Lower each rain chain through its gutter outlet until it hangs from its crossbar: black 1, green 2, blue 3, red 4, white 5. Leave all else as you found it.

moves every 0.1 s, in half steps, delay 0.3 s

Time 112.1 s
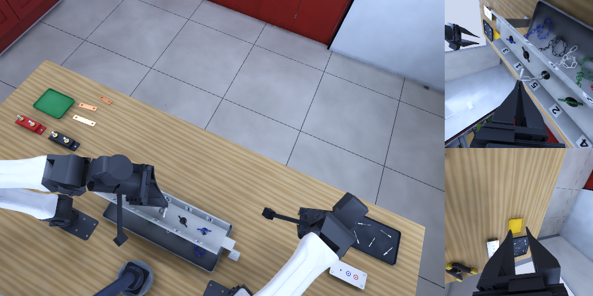C564 R562702294525592531510466593028 L470691302577563509436575519002

L502516503499498498500
L503520505
L503518505499500496500
L503512505
L501508502500502493500
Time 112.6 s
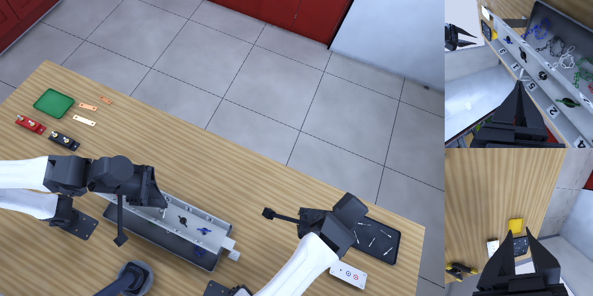C564 R562702294525592531510466593028 L469694302576565509435574519002

L501502502
hold
L504494499
hold
hold
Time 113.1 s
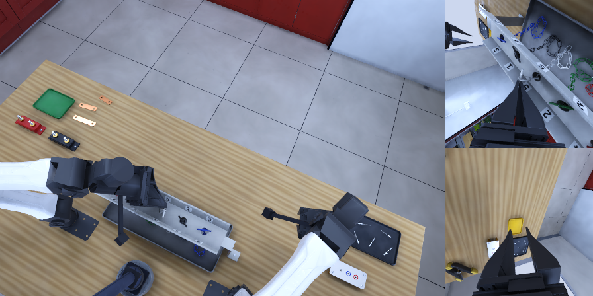C564 R562702294525592531510466593028 L469697303576564510435574518002

L499506503
L495518506501502497513
L493526507
L491526504
hold
